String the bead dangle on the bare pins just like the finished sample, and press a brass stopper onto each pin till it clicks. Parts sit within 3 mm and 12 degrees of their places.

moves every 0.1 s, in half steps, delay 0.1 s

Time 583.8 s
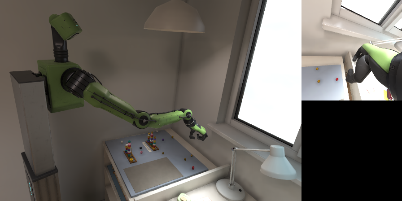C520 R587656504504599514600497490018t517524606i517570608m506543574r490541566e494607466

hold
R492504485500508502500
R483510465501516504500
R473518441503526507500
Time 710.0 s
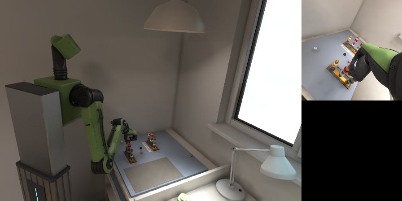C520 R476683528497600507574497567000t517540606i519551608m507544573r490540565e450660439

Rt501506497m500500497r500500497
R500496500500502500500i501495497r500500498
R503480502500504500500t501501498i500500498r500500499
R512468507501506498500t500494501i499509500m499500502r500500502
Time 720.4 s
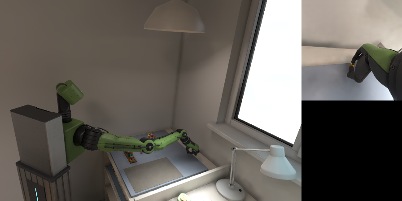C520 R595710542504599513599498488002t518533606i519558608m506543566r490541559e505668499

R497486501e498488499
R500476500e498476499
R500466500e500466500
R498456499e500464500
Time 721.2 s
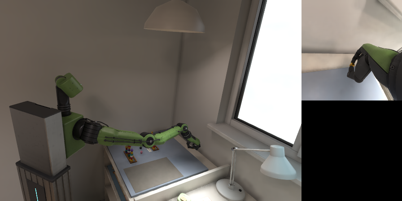C520 R595698541504599513599498487002t518533606i519558608m506543566r490541559e505658498

R499464502e500462500
R500462500e500462500
R500464500e500464500
R498462499e500466500
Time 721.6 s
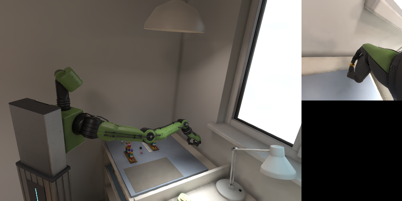C520 R595690542504599513599497488002t518533606i519558608m506543566r490541559e505650499

R498462499e498464499
R500462500e500462500
R500466500e500464500
R500468500e500466500
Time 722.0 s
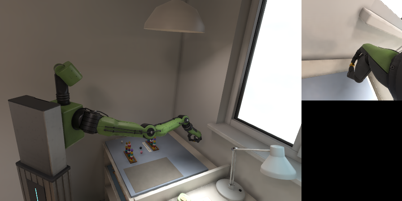C520 R595682542504599513599497488002t518533606i519558608m506543566r490541559e505642498

R500464500e498466499
R498464499e498466499
R498462499e498464499
R498464499e498462499
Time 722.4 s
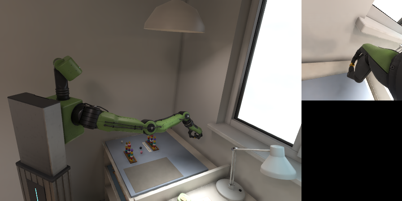C520 R595675541504599513599497488002t518533606i519558608m506543566r490541559e505635498

R500460500e500460500
R499462502e500462500
R499462502e500464500
R498462499e500464500
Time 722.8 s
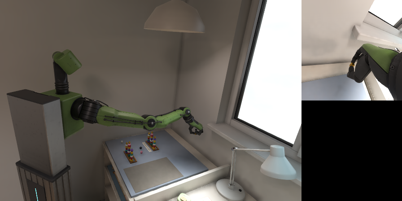C520 R595667542504599513599498488002t518533606i519558608m506543566r490541559e505627498

R498462499e500462500
R500460500e498460499
R500462500e500462500
R500464500e500464500
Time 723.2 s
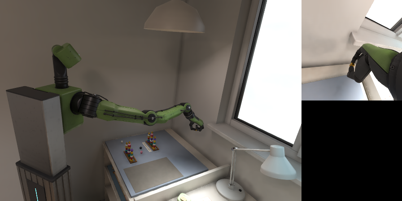C520 R595659542504599513599497488002t518533606i519558608m506543566r490541559e505619498

R498466499e498466499
R498466499e498464499
R498472499e498464499
R499482502e498474499
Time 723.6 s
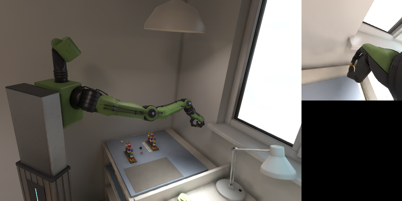C520 R595652541504599513599497487002t518533606i519558608m506543566r490541559e505611498

R499494502
R500500500500500500500
hold
hold
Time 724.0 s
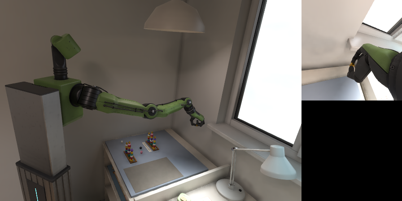C520 R595651542504599513599497488002t518533606i519558608m506543566r490541559e505608499

hold
R493506503498498496500
R485520505495496492500
R472536506493492489500
R460544508492488486500
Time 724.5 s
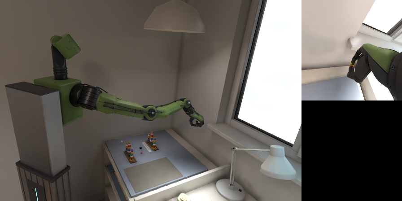C520 R593653542507599512599495489002t518533606i519558608m506543566r490541559e504612497

R444550507490484486500
R433552505491484487500
R422556503494482491500
R413556502495482492500
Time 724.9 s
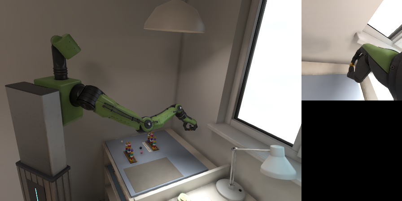C520 R583663543516599506599484500002t518533606i519558608m506543566r490541559e499629487

R406554500496480495500
R402550495497480498500
R399546491498482499500
R399542488499482502500
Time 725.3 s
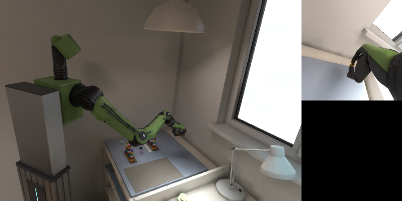C520 R564674542519598505597480514002t518533606i519558608m506543566r490541559e491641473

R396538484499482502500
R396534482500484504500
R396530477500484504500
R396526474500484507500
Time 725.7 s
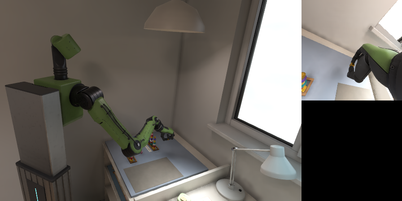C520 R543682538518598507595481526002t518533606i519558608m506543566r490541559e484647458

R395522472500486507500
R394518469502486508500
R396512466502486508500
R398506464501488510500
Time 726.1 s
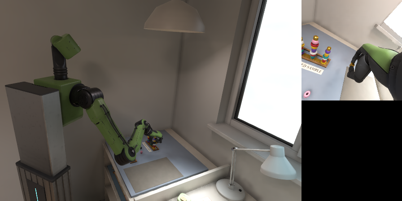C520 R522686531512599509592485536002t518533606i519558608m506543566r490541559e477649445

R396502463503488511500
R397498461501488513500
R399494458501490513500
R407490460501490513500
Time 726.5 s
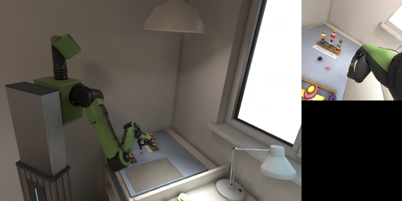C520 R500686523504599512589491544002t518533606i519558608m506543566r490541559e471648432

R428490469503492511500
R450492478
R472496487500498504500
R484498495501498503500
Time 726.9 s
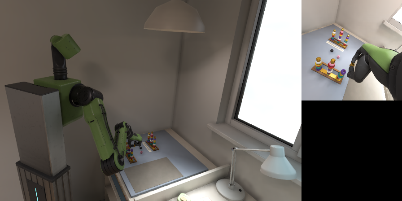C520 R485684516497599513588496548002t518533606i519558608m506543566r490541559e466645423

R492500497
hold
hold
hold
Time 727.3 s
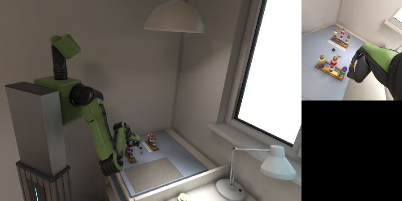C520 R483683515496599514587497549002t518533606i519558608m506543566r490541559e465645422

hold
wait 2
R498502503498494499500
R495506508499488497500
R494514510500484496500
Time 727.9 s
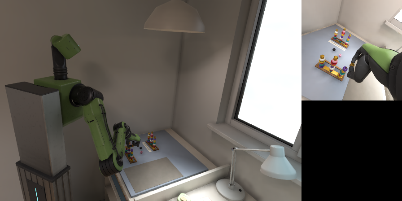C520 R483684516496599513586497551002t518533606i519558608m506543566r490541559e465645422

R494518510500484496500
R496520507501488498500
R498520503501492498500
R500520500500494500500
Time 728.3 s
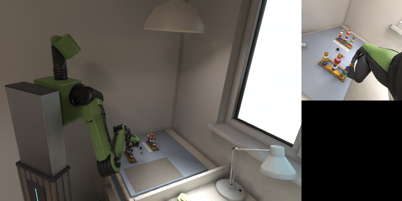C520 R482687518497599513580495559002t518533606i519558608m506543566r490541559e462646422

R500518500500496500500
R500510500
hold
R500500500
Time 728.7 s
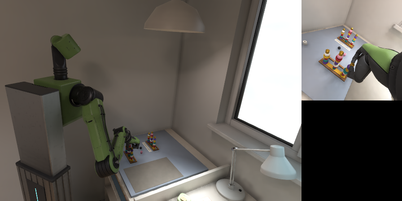C520 R482691517497599513579495561002t518533606i519558608m506543566r490541559e461647421

hold
Rt499501499
Rt500501500i500499500
R499498502t500499500i500501500
R499496502t500498500i500502500
R500494500t500496501i500503499
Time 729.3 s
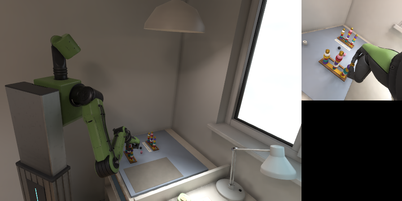C520 R482690518497599513579495561004t518533607i519559608m506543566r490541559e461647421

R500486500500502500500t500495500i500504499
R498480499500504500500t500497500i499504500
R500482500496504500500t500500499i499503500m500500504r500499503
R500490500494504498500m500500506r500499505
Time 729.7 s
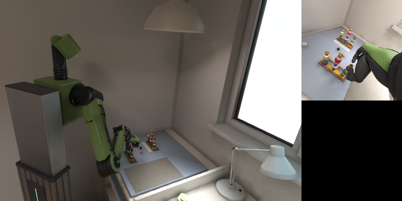C520 R482687517497599513580495560011t518528607i518563608m506543566r490541559e462646422

R499494502491502499500m500500506r500499505
R499496502491502499500m500500504r500500504
hold
R500498500
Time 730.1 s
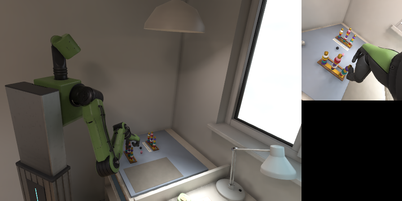C520 R482686517498600507581498559010t518529606i518564608m506543573r490540565e461649425

hold
hold
Rt500504500i500496500
Rt500505500i500495500
hold
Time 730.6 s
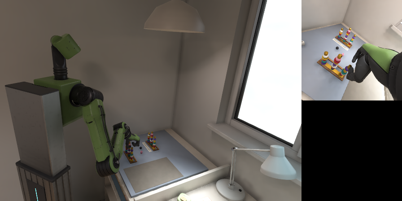C520 R482686517498600507581498559009t518530606i518564608m506543574r490540566e460650425

Ri501495500
Rt500502500i501495500
Ri501495500
Rt500502500i500495500
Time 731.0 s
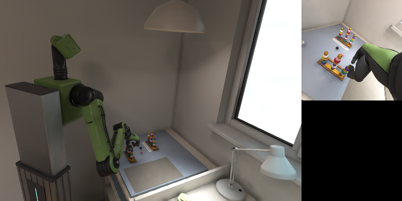C520 R482686517498600507581498559001t518534606i519557608m506543574r490540566e460650425

Rt500503500i500495500m500500501
Rt500503500
Rt500503500
Rt500504500
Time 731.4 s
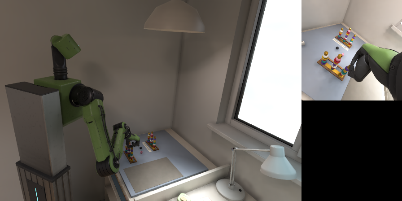C520 R482686517498600507581498559000t518537606i519552608m506543574r490540566e460650425

Rt500504500
Rt500502500
Rt500502498i501496498m500501499r500500499
Ri501496498m500500497r500500497
Rm500500497
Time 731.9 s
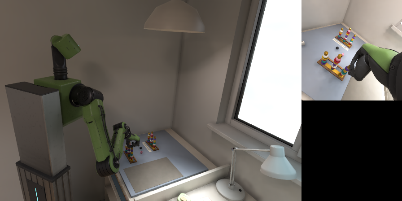C520 R482686517498600507581498559000t517540607i519552608m506543574r490540566e460650425

R500504500500498500500m500500497r500500497
R500510500500496500500m500500497r500501498
R501514498r500501498
R501514498500498500500m500500498
